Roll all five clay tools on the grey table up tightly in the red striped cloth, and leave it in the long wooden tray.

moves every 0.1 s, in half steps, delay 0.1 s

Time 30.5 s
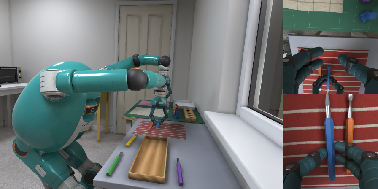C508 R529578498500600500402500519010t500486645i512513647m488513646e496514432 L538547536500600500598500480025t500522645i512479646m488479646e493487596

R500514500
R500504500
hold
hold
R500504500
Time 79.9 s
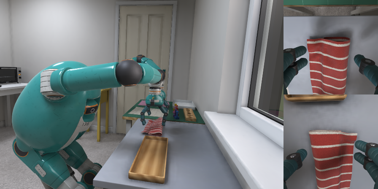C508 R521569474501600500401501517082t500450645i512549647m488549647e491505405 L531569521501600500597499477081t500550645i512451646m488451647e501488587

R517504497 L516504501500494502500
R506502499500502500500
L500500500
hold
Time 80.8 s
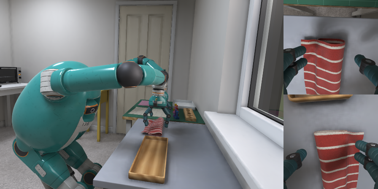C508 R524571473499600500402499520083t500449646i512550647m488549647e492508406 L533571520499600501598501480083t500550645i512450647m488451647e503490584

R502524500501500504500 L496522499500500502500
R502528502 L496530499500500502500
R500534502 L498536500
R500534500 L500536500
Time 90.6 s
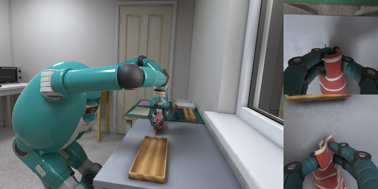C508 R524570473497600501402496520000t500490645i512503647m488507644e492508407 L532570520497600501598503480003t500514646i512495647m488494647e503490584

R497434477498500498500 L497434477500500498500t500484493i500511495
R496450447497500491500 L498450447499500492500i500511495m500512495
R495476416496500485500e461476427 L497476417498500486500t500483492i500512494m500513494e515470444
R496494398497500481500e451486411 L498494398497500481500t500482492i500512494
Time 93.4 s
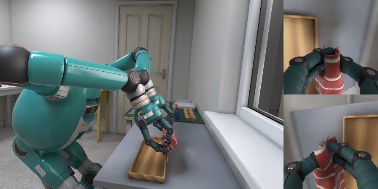C508 R522561384552585490416553515000t500490645i512503647m488507644e428502353 L531562431552585491584447484000t500512646i512498646m488494647e500483506

hold
hold
hold
hold
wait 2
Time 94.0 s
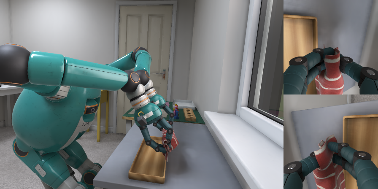C508 R522561384552585490416553515000t500490645i512503647m488507644e428502353 L531561431552585491584447484000t500512646i512498646m488494647e500483506

hold
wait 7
R498508514502498500500 L496506514500498500500
R498518524502496500500 L492514525500496500500
R499532520 L495530519m500506498
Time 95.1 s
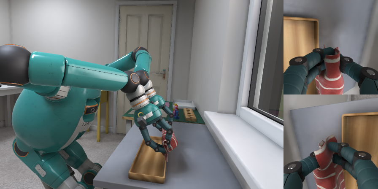C508 R522563386552585491416553515000t500490645i512503647m488507644e428502353 L530563433552585491584447485000t500512646i512498646m488494647e500483507

R497542508 L497542508
R490540502500500502500 L491542503500500502500t500493497i500504498m500507497
R482532501501500504500 L483532503501500504500t500492497i500505498m500508497
R473520504501500508500 L475520504501500508500t500491496m500509496
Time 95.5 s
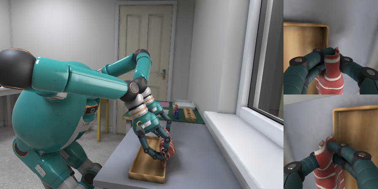C508 R521571388551586492416552514000t500490645i512503647m488507644e430504353 L529570435551586491584448485000t500512646i512498646m488494647e502486507

R469514505502500512500 L469514505502500512500t500490496i500506497
R471512506505500521500 L469512505503500521500t500492497i500504498m500507497
R475514504506500529500e519494505 L473514506505500531500t500494498i500503499m500506498
R479516505506500537500 L479516505506500539500
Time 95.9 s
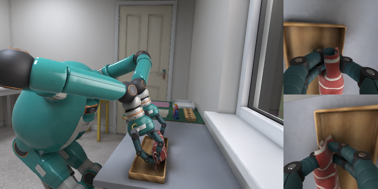C508 R514574389540591493410541516000t500490645i512503647m488507644e429504353 L522574436540591493590459484000t500512646i512498646m488494647e503488508

R481516503507500544500 L481518503507500544500
R488516502509500548500 L488516502509500548500t500493497i500504498m500507497
R496514501509500546500 L494514501509500546500t500492497i500505498m500508497
R500508502506500529500 L500510502506500529500t500491496m500509496
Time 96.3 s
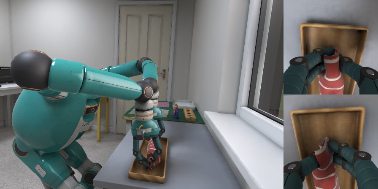C508 R510578390505600499402505517000t500490645i512503647m488507644e442506356 L518578437504600499598496483000t500512646i512498646m488495647e508500509

L500504500t500494497i500504498m500506497
L498502500500500502500
Lt500494498
hold
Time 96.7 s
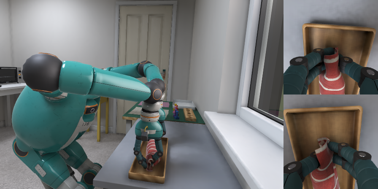C508 R510579390500600500401500517000t500490645i512503647m488507644e444506357 L518578437499600500599501483000t500512645i512498646m488495647e509502509

L500500500
hold
hold
hold
hold
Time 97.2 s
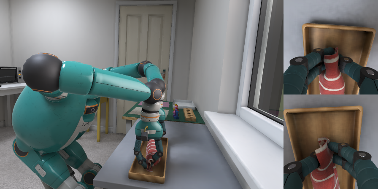C508 R510579390500600500401500517000t500490645i512503647m488507644e444506357 L518578437500600500599500483000t500512646i512498646m488495647e509501509

hold
hold
hold
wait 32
R504500499t500512494i500488494m500496498 L504502499t500496498i500501499m500503498
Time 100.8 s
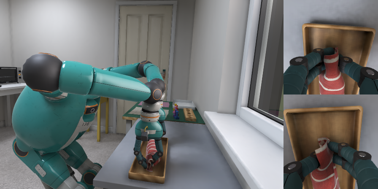C508 R510579390500600500401500517000t500490645i512503647m488507644e444506357 L518578437500600500599500483000t500512646i512498646m488495647e509501509

R508498499t500500498i500503498m500506501 L509500497t500504500i500490501m500493500
R508498499t500486500i500519500m500517502 L510500498t500514500i500478501m500482500
R506498499t500481501i500522500m500520502 L508498499t500517500i500477500m500479499
Rt500482501i500522500 Li500483500
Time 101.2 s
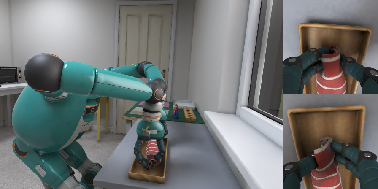C508 R511578390500600500401500517014t500483645i512512647m488517646e445506357 L519578436499600500599501483018t500520646i512485647m488484647e509502509

R502498500t500491501i500512500 L502496500i500491500m500491500
R500496500t500497500
R500496498i500501500 L500496500
R499496492 L501494506
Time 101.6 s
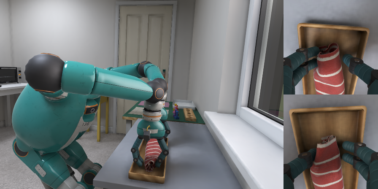C508 R511578389500600500401500517040t500471646i512528647m488528647e445506357 L520577437499600500599501483040t500529645i512473647m488472647e509502509

R498494486 L502492514
R497490481 L503492519
R495488481 L503490521
R496484477 L504484523
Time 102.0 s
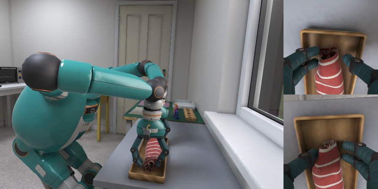C508 R511576386500600500401500517040t500471645i512528647m488528647e444506356 L520576440500600500599500483040t500529645i512473647m488472647e509500512

R496478473 L504476527
R494468471 L506466529
R494456473 L506458529
R494442473 L504444529
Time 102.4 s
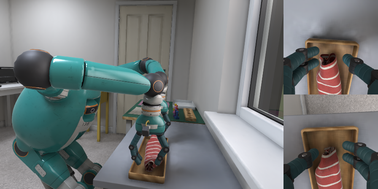C508 R510570381500600500401500517040t500471645i512528647m488528647e440504356 L521570445500600500599500483040t500529645i512473647m488472647e511496518

R496430473 L504430527e493456529
R496422475e488478502 L504420525
R496420477e495474505 L503420523
R497430481e497482504 L501430518
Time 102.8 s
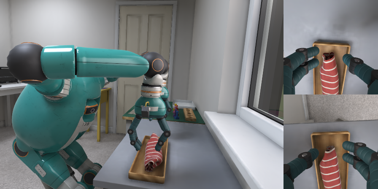C508 R509552374500600500401500517040t500471645i512528647m488528647e436499356 L522552452500600500599500483040t500529645i512473647m488472647e509486526

R496446485 L502446514
R497472491 L503470509
hold
L500500500
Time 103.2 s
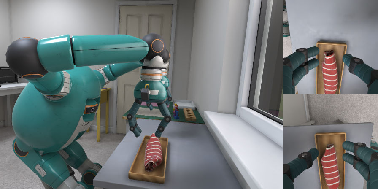C508 R508545372500600500401500517040t500471645i512528647m488528647e436498356 L522545454500600500599500483040t500529645i512473647m488472647e508482528

hold
hold
hold
hold
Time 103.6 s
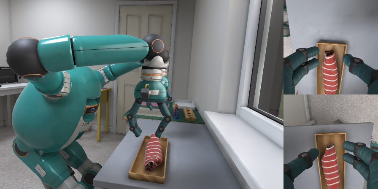C508 R509545372500600500401500517040t500471645i512528647m488528647e436498356 L522545454500600500599500483040t500529645i512473647m488472647e508482528

hold
hold
hold
hold
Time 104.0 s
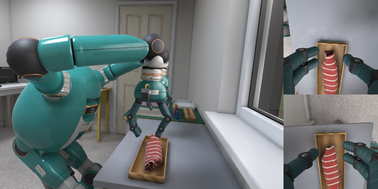C508 R509545372500600500401500517040t500471645i512528647m488528647e436498356 L522545454500600500599500483040t500529645i512473647m488472647e508482527

done
